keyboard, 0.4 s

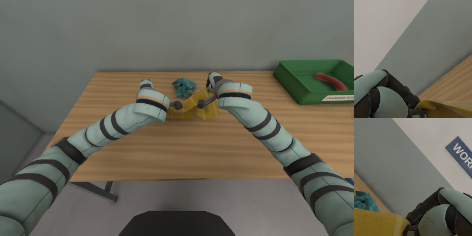R 126 334 426, -2 86 51, -4 -51 86, 0, tips 13 32 105, 18 44 106, 4 45 107. L -106 337 383, -16 88 45, 31 48 -82, 0, tips 14 -29 105, 17 -41 105, 4 -39 106. Base. Head 0 42. Camera 542, 0 77 63, 100 0 0

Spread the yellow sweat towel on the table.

R> d14 r56 w3 i7 e2 x1 L> a8 r57 s22 i8 e9 j2
